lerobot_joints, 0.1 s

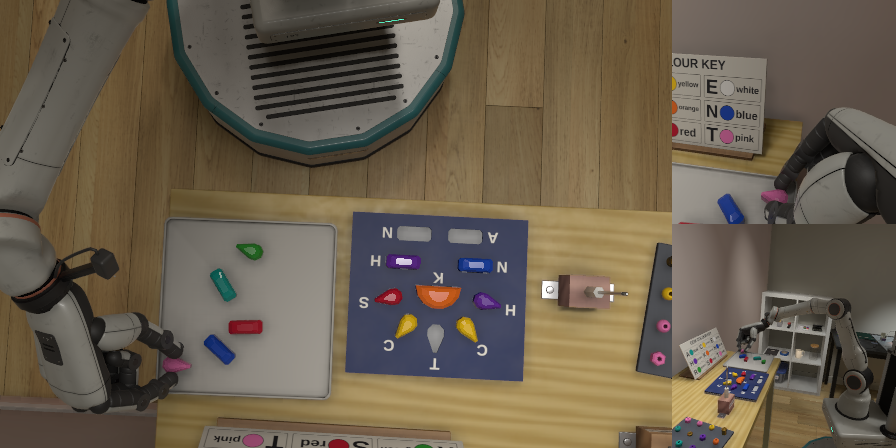R joints 42 21 89 35 63 -55, 655 -271 32, 18 52 -83, 94 -33 0, 4, tips 22 48 176, 23 84 178, 10 61 93, -14 58 82, -30 58 75. Torso joints 285. Base. Camera 579 -42 1011, -7 1 -100, 15 99 0
{"j1.pos": 42.3, "j2.pos": 20.8, "j3.pos": 89.2, "j4.pos": 35.5, "j5.pos": 63.4, "j6.pos": -55.2, "grip.pos": 3, "thumb_x.pos": 21.5, "thumb_y.pos": 48.0, "thumb_z.pos": 176.2, "index_x.pos": 23.0, "index_y.pos": 84.3, "index_z.pos": 178.1, "middle_x.pos": 9.5, "middle_y.pos": 61.5, "middle_z.pos": 92.9, "ring_x.pos": -13.8, "ring_y.pos": 58.1, "ring_z.pos": 82.4, "little_x.pos": -30.4, "little_y.pos": 58.3, "little_z.pos": 74.7, "t1.pos": 285.0, "forward.pos": 0.0, "left.pos": 0.0, "turn_left.pos": 0.0}

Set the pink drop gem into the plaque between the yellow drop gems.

{"j1.pos": 42.3, "j2.pos": 20.3, "j3.pos": 87.9, "j4.pos": 34.0, "j5.pos": 64.8, "j6.pos": -53.9, "grip.pos": 0, "thumb_x.pos": 22.4, "thumb_y.pos": 57.4, "thumb_z.pos": 173.5, "index_x.pos": 24.2, "index_y.pos": 75.4, "index_z.pos": 175.3, "middle_x.pos": 9.5, "middle_y.pos": 62.5, "middle_z.pos": 89.9, "ring_x.pos": -14.8, "ring_y.pos": 60.1, "ring_z.pos": 80.4, "little_x.pos": -30.2, "little_y.pos": 58.9, "little_z.pos": 73.2, "t1.pos": 285.0, "forward.pos": 0.0, "left.pos": 0.0, "turn_left.pos": 0.0}
